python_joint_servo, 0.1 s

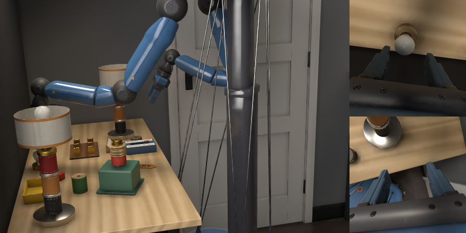R joints -10 -24 140 0 -86 157, 374 -165 174, 49 9 -87, 49 -85 19, 68. L joints 21 26 75 0 -93 11, 592 413 110, 15 6 -99, -53 85 -2, 64. Torso joints 745. Base. Camera -590 1764 659, 39 -88 -26, -92 -39 -4
right.servo_j([-0.169, -0.424, 2.443, 0.005, -1.497, 2.741])
right.gripper.move(0.068)
left.servo_j([0.365, 0.461, 1.317, -0.007, -1.616, 0.189])
left.gripper.move(0.064)
torso.move(0.745)
base.move(0.000, 0.000, 0.000)

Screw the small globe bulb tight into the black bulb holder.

left.servo_j([0.357, 0.571, 1.101, 0.000, -1.632, 0.190])
